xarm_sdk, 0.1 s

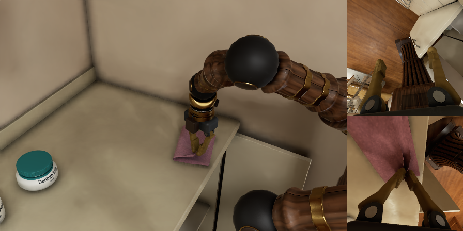R 304 -489 936, 0 0 -100, -43 90 0, 1. L 430 -4 1034, 0 0 -100, 0 -100 0, 100. Camera 649 262 1631, -27 -77 -58, -95 32 2
right.set_servo_cartesian([304.4, -489.1, 936.5, 180.0, 0.1, -154.4])
right.set_gripper_position(12)
left.set_servo_cartesian([430.2, -4.1, 1033.7, -179.8, 0.1, 0.1])
left.set_gripper_position(850)

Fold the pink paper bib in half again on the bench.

right.set_servo_cartesian([300.8, -485.1, 937.7, 180.0, 0.1, -155.2])
right.set_gripper_position(1)
left.set_servo_cartesian([430.1, -4.0, 1033.6, -179.8, 0.1, 0.0])
